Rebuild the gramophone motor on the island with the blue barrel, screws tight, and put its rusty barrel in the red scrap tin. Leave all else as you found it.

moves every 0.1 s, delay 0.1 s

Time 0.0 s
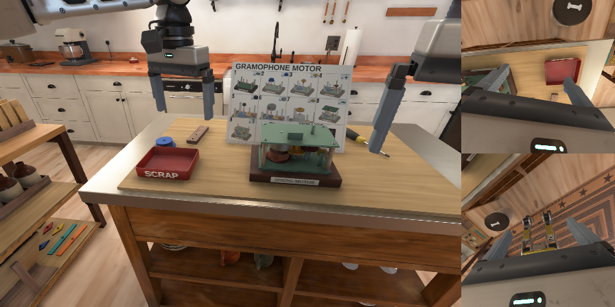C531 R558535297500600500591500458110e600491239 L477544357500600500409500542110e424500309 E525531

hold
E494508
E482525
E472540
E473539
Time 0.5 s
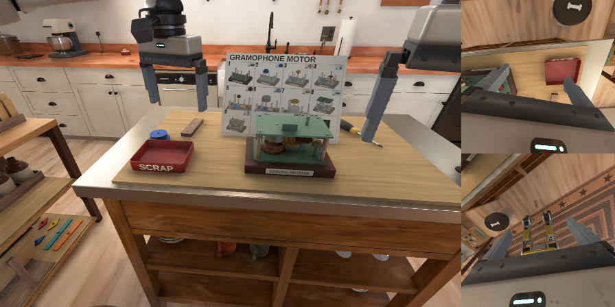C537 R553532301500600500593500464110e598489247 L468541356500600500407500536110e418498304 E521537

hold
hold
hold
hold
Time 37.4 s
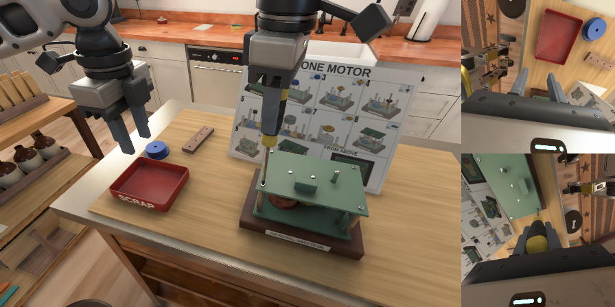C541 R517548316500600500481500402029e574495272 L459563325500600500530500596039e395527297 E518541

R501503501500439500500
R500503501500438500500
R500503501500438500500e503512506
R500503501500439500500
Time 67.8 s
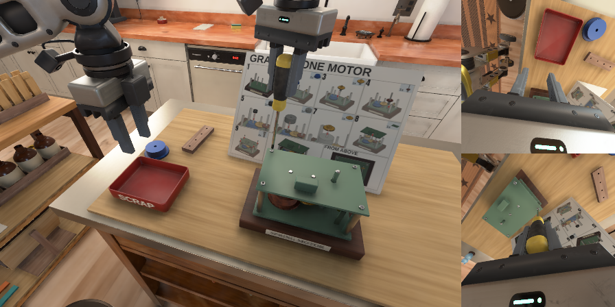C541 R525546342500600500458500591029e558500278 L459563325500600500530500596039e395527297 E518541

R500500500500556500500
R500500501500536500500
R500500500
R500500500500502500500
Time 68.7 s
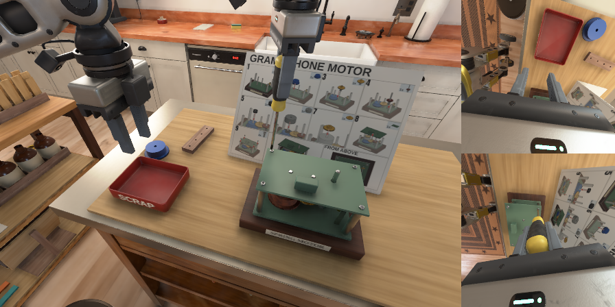C541 R525547342500600500499500600029e558499277 L459563325500600500530500596039e395527297 E518541

R500503499500453500500
R500503500499441499500
R500503500499439499500
R500503499499439500500
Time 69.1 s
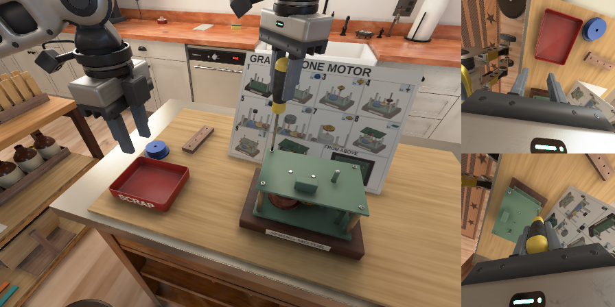C541 R525547342500600500437500577029e559501278 L459563325500600500530500596039e395527297 E518541

R501503499500439500500
R501503499500439500500
R501503500499439500500e502503501
R501503500499439500500
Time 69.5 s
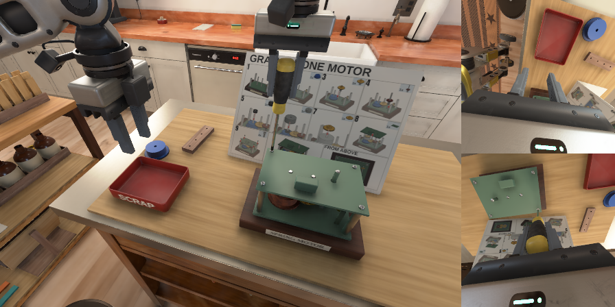C541 R526547341500600501400500499029e561502279 L459563325500600500530500596039e395527297 E518541

R501503500499439499500
R501503500500439500500
R501503500499439500500
R501503501499439500500
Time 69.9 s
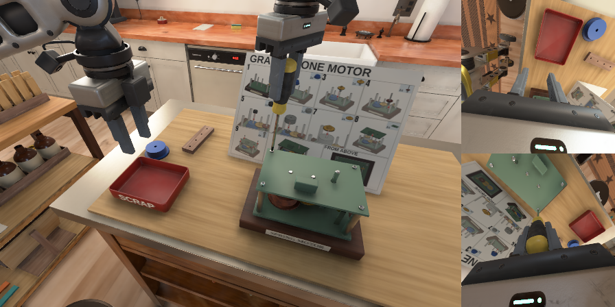C541 R526547341500600500448500415029e561504280 L459563325500600500530500596039e395527297 E518541

R501503501499439500500
R500503501500439500500
R500503500500439500500
R500503501500440500500
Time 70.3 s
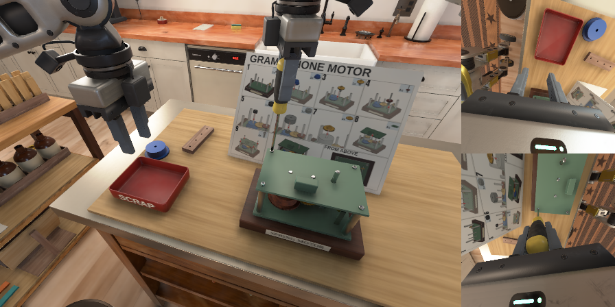C541 R526547342500600500534500406029e562506280 L459563325500600500530500596039e395527297 E518541

R500503501499439500500
R500503501499439500500
R500503500500439500500
R499503500500439500500
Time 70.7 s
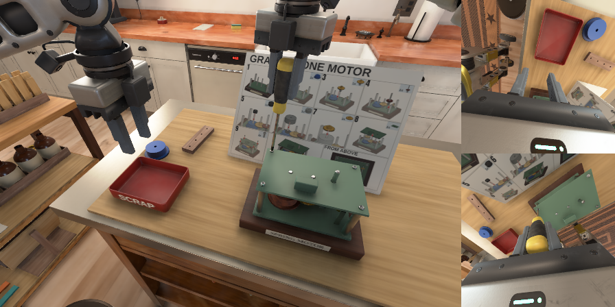C541 R526547342500600500590500457029e562508281 L459563325500600500530500596039e395527297 E518541

R499502501499443500500
R499498501499464500500
R500495500500490500500
R500494499500522500500
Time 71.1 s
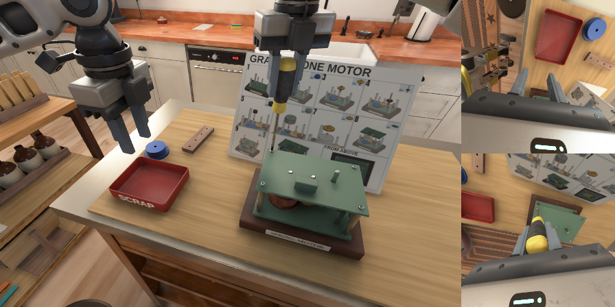C541 R526546342500600500598500519029e561508281 L459563325500600500530500596039e395527297 E518541

R501497499500547500500e498493498
R500499500500558500500
R501499500500560500500
R501500499500560500500
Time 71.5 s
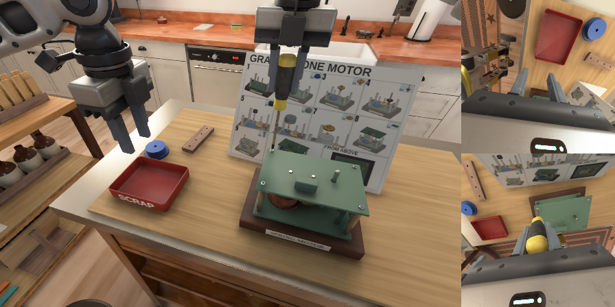C541 R526545342500600500589500454029e560506280 L459563325500600500530500596039e395527297 E518541

R500500499500560500500
R500500499500560500500
R500500500500560500500
R500500499500560500500
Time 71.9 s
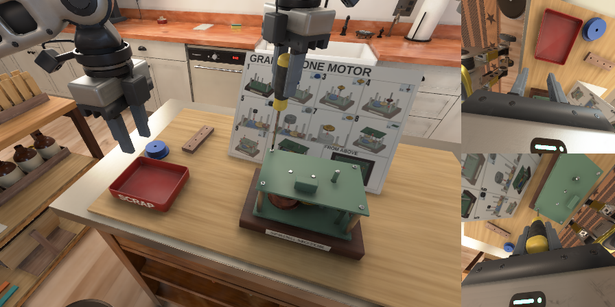C541 R526546342500600500520500402029e561505280 L459563325500600500530500596039e395527297 E518541

R499500499500560500500
R499500500500560500500
R499499500500560500500
R500499500500561499500
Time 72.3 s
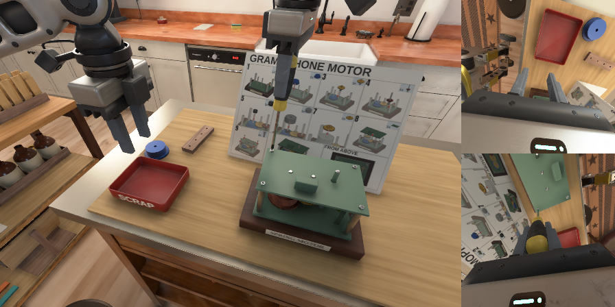C541 R526546341500600500436499423029e560504279 L459563325500600500530500596039e395527297 E518541

R499500499500560500500e499493497
R499500500500560500500
R500500500500560500500
R500500500500560500500
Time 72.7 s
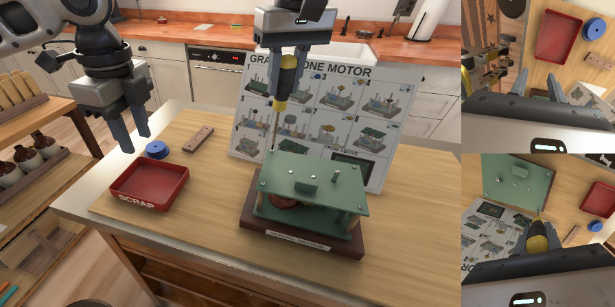C541 R526546341500600500400500502029e559502279 L459563325500600500530500596039e395527297 E518541

R500500500500560500500
R500500501500561500500
R499500501500561499500
R499499501500560500500
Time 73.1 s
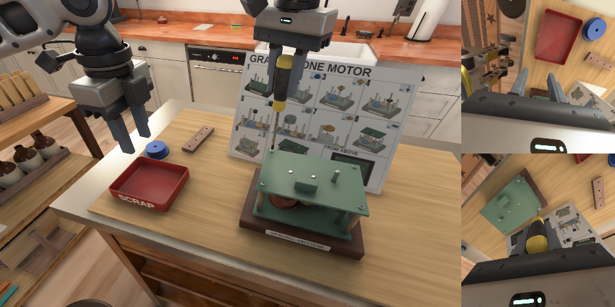C541 R525546342500600500449500586029e558501278 L459563325500600500530500596039e395527297 E518541

R500500500500556500500
R501504500500535500500
R500507500500509500500
R500506500500477500500e501500500
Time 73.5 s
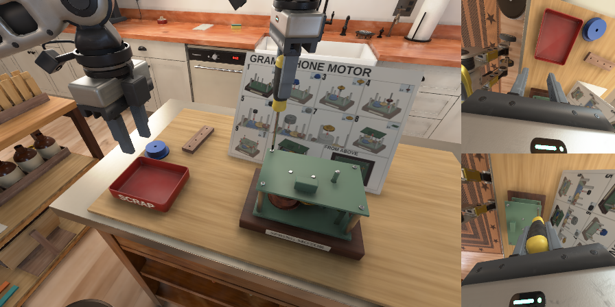C541 R525547342500600500499500600029e558500278 L459563325500600500530500596039e395527297 E518541

R500504499500453500500
R500503499500442500500
R500503500499439499500
R500503500499438500500
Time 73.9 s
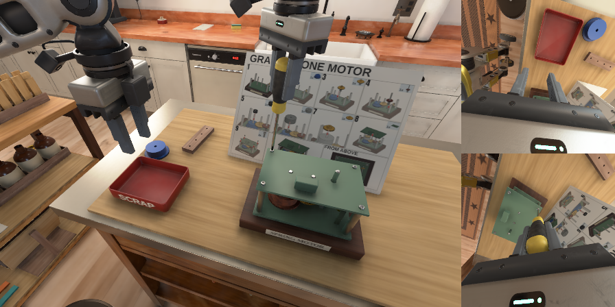C541 R525547342500600500429500570029e559501278 L459563325500600500530500596039e395527297 E518541

R501503499499439500500
R501503499500439500500
R501503500499439500500
R501503500499438500500
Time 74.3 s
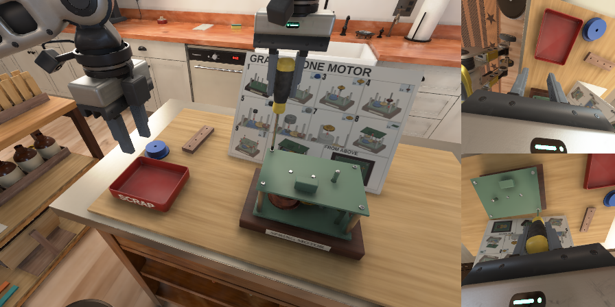C541 R526547341500600500401500488029e560503279 L459563325500600500530500596039e395527297 E518541

R501503500499438500500
R501503500500439500500
R501503500500439500500
R501503501499439500500
